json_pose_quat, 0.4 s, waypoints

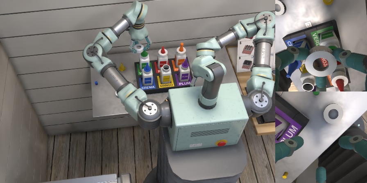R 335 -70 122, 0 0 -100, -98 -19 0, 62, tips 0 -39 147, 34 20 146, -34 19 146. L 516 210 225, -1 0 -100, 97 22 -1, 42, tips 0 28 146, 25 -14 146, -25 -15 146. Base. Camera -661 318 1497, 58 -5 -81, -11 -99 -2
{"right": {"position": [0.335, -0.070, 0.122], "rotation": [0.002, -0.772, 0.636, 0.001], "gripper": 0.062, "thumb": [0.000, -0.039, 0.147], "index": [0.034, 0.020, 0.146], "middle": [-0.034, 0.019, 0.146]}, "left": {"position": [0.516, 0.210, 0.225], "rotation": [0.003, -0.624, -0.782, 0.001], "gripper": 0.042, "thumb": [0.000, 0.028, 0.146], "index": [0.025, -0.014, 0.146], "middle": [-0.025, -0.015, 0.146]}, "base": [0.000, 0.000, 0.000]}

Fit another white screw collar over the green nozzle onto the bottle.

{"right": {"position": [0.342, -0.123, 0.062], "rotation": [0.001, -0.838, 0.545, 0.000], "thumb": [0.000, -0.038, 0.146]}, "left": {"position": [0.534, 0.178, 0.224], "rotation": [0.000, -0.573, -0.820, 0.002], "gripper": 0.027, "thumb": [0.000, 0.013, 0.140], "index": [0.006, -0.004, 0.137], "middle": [-0.005, -0.003, 0.137]}}
